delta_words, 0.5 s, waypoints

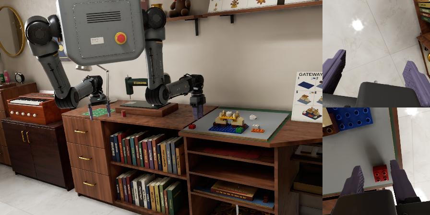R 167 518 1754, 0 100 0, -58 0 -82, 44. L -408 478 1809, 0 100 0, 93 0 36, 94. Base. Camera 1367, -2 25 97, 100 9 0

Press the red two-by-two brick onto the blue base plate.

R left 38 down 28 away 23 tipaway 0 L right 0 B500500500
